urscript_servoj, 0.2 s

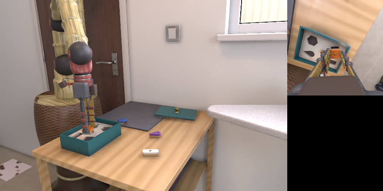R joints 29 1 40 95 -1 43 -60, 469 -243 99, -1 -1 -100, 52 -85 0, 35. Torso joints 113. Camera 1128 -768 436, -57 78 -27, 81 58 -3
servoj([0.5035, 0.0222, 0.6965, 1.6629, -0.0107, 0.7583, -1.0411])
rq_move(188)
set_torso([0.113])

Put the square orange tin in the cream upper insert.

servoj([0.5048, 0.0465, 0.7167, 1.6590, -0.0110, 0.7182, -1.0418])
rq_move(202)
